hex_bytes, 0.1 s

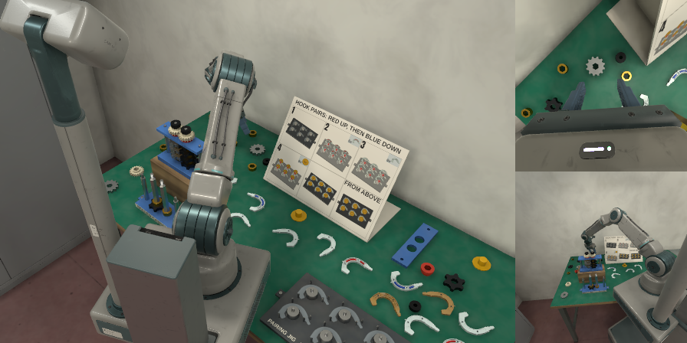R -54 1014 1406, 34 94 6, 20 0 -98, 57. Base. Camera 1971, -1 66 75, 100 1 0

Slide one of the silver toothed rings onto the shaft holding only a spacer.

7E47D18F57F07F68247C4800800800
